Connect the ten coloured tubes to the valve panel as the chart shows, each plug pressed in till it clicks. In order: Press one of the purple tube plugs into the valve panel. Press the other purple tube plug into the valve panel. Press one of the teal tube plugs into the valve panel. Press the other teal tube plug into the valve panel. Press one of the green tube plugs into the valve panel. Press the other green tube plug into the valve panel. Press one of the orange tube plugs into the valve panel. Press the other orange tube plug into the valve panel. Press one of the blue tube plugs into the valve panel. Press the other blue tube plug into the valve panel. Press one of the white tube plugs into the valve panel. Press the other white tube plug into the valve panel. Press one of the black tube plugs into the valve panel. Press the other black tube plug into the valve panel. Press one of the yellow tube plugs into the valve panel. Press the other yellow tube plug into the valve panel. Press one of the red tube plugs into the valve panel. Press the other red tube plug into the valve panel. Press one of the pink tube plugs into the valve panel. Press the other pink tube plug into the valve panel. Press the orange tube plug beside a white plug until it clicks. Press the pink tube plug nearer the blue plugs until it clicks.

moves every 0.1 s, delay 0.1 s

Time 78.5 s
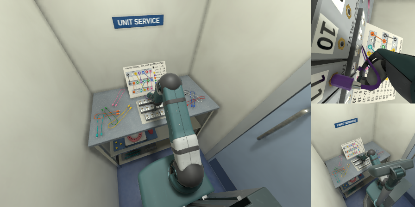C547 R493672432536562570415491552001t517535606i518556609m507545563e512566335 E481547

R498500495493503505500
R498500495492503505500
R498500495492504505500
R498501496492504505500
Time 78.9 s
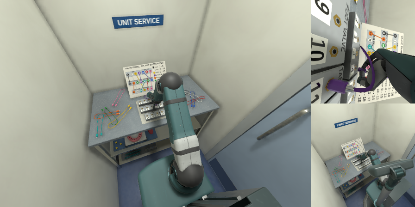C547 R492672430535571561418490557001t516534607i518556609m507545563e512564333 E481547

R498501496493504504500
R498501497495502503500
R499501497498501501500
R499501498
